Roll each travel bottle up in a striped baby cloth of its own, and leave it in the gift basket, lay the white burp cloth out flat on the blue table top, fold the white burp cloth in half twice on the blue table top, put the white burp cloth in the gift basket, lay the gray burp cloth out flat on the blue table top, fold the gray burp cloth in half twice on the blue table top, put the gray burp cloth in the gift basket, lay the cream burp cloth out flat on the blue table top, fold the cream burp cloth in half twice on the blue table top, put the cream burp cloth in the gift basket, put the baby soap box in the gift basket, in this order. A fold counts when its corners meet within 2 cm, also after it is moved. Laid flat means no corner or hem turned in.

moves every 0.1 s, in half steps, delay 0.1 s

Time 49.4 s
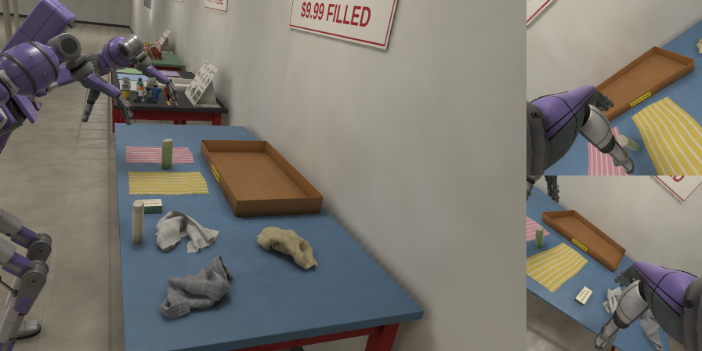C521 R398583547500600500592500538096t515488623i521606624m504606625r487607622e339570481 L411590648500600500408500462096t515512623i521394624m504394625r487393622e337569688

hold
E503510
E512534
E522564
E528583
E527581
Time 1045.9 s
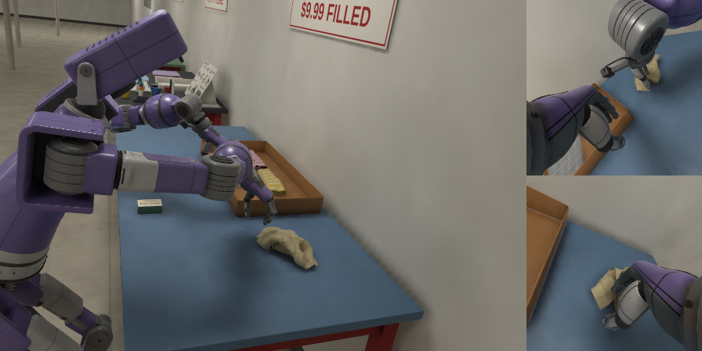C521 R517650548496600500598504481047t515516624i521577626m504577626r487578622e488590477 L477624579500600500400500499035t515478624i521428625m504428626r488427622e387599607

R498512510
R501504503502502501500
hold
R500500500500500500500
hold
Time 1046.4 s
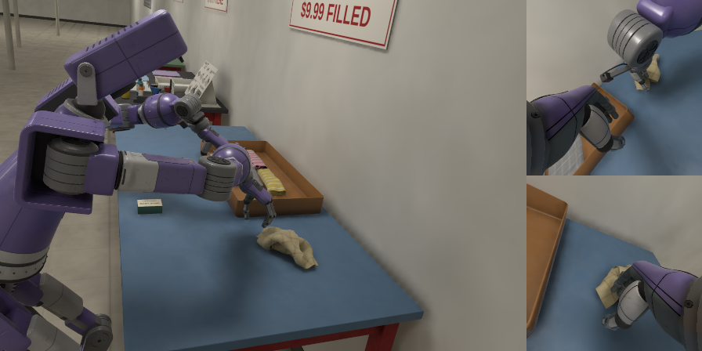C521 R517651549497600501598504480047t515516624i521577626m504577626r487578622e487591479 L477624579500600500400500499035t515478624i521428625m504428626r488427622e387599607

hold
R498502499
R498508499
R498514499499500502500
R498518499501500503500
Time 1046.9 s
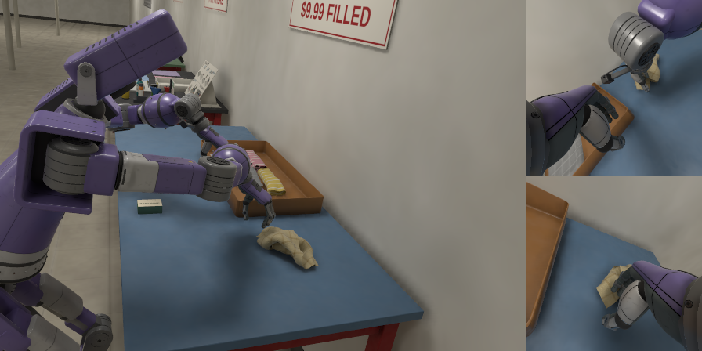C521 R517653549496600500598504480047t515516624i521577626m504577626r487578622e487592479 L477624579500600500400500499035t515478624i521428625m504428626r488427622e387599607

R498520499
R498524499e495522502
R498526499e493526502
R500526500499500502500e491526501
R502522501
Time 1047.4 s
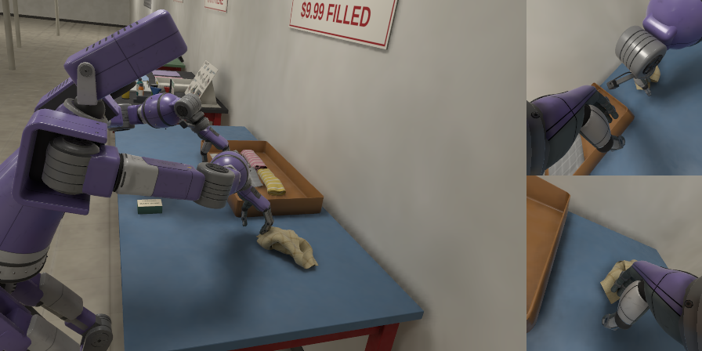C521 R516660549494600501598506480047t515516624i521577626m504577626r487578622e486597479 L477624579500600500400500499035t515478624i521428625m504428626r488427622e387599607

R504520501
R504514499
R503510499
hold
hold
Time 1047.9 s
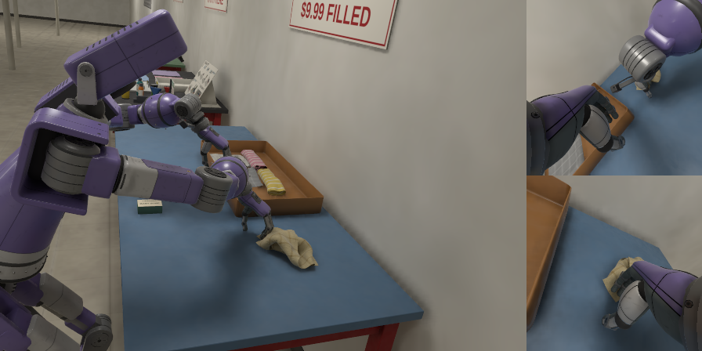C521 R517662549495600501598505480047t515516624i521578626m504578625r487578622e485599479 L477624579500600500400500499035t515478624i521428625m504428626r488427622e387599607

Rm500501500
hold
R500502500
hold
R500502500
R500504500i501501500
Rm501500500
Rm501501500
hold
hold
Ri500501500
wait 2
R498504499
R496504499
R491504497500498500500m499501500
R486504493i500501499
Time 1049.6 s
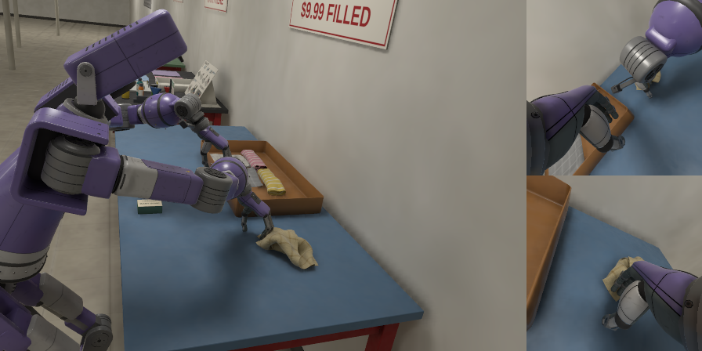C521 R516662549495600501598505481048t515516624i521579625m504579625r487578622e485600479 L477624579500600500400500499035t515478624i521428625m504428626r488427622e387599607

R480504491502496501500
R476504489499496502500m500499500
R474504488499496502500i500499501
R473504488499494502500m500499501
R473504488
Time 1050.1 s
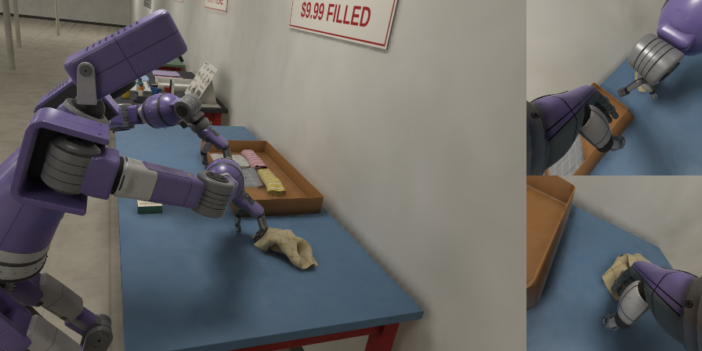C521 R510663546496600501599505484048t515516624i521579625m504579625r487578622e487601475 L477624579500600500400500499035t515478624i521428625m504428626r488427622e387599607

R473504486499496502500
R473506486499496502500i500499500
R473506488499494502500m500499500
R474504488i500499500
R478504490499496502500
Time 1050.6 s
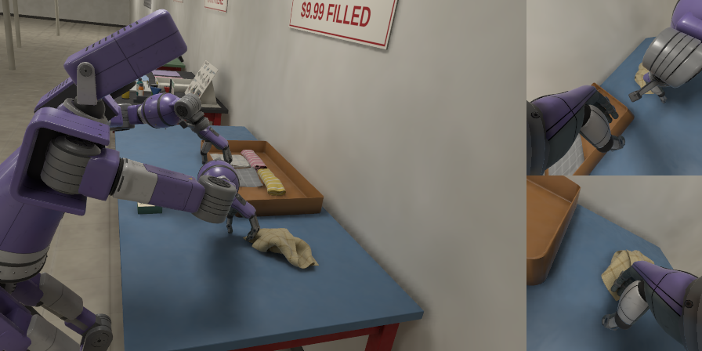C521 R504662543496600501599505488048t515516624i521578626m504578625r487578622e488602471 L477624579500600500400500499035t515478624i521428625m504428626r488427622e387599607

R482504491
R486504493499498502500
hold
R496504499
hold
